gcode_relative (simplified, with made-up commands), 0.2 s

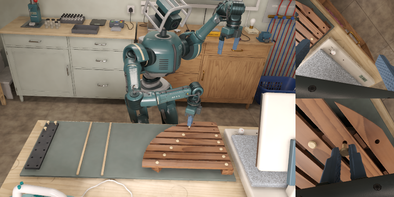R 458 -125 98, 0 0 -100, -49 87 0, 15. L 414 117 451, 1 0 -100, 0 100 0, 110. Base. Camera 1175 -984 952, -66 52 -55, 59 81 5

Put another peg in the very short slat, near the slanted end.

T1 G91 G1 X0.1 Y0.0 Z-3.0 A0.0 B0.0 C0.0 S0.0
